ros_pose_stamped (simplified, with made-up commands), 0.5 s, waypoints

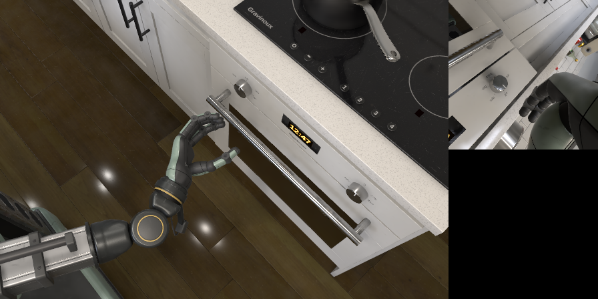R 197 680 881, 30 94 17, -93 33 -15, 58, tips 15 10 125, 21 83 126, 4 83 125, -12 84 122. Camera 458 442 1634, -30 27 -92, 68 74 0
pose: {position: {x: 0.1969, y: 0.6804, z: 0.8811}, orientation: {x: -0.419, y: 0.491, z: 0.401, w: 0.650}}
gripper: {position: 0.0577}
thumb: {thumb_x: 0.0150, thumb_y: 0.0105, thumb_z: 0.1245}
index: {index_x: 0.0210, index_y: 0.0832, index_z: 0.1256}
middle: {middle_x: 0.0041, middle_y: 0.0833, middle_z: 0.1253}
ring: {ring_x: -0.0124, ring_y: 0.0843, ring_z: 0.1217}

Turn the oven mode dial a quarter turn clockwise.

pose: {position: {x: 0.1361, y: 0.7187, z: 0.8364}, orientation: {x: -0.640, y: 0.218, z: 0.175, w: 0.716}}
gripper: {position: 0.0582}
thumb: {thumb_x: 0.0152, thumb_y: 0.0106, thumb_z: 0.1245}
index: {index_x: 0.0210, index_y: 0.0828, index_z: 0.1256}
middle: {middle_x: 0.0041, middle_y: 0.0841, middle_z: 0.1254}
ring: {ring_x: -0.0125, ring_y: 0.0842, ring_z: 0.1217}
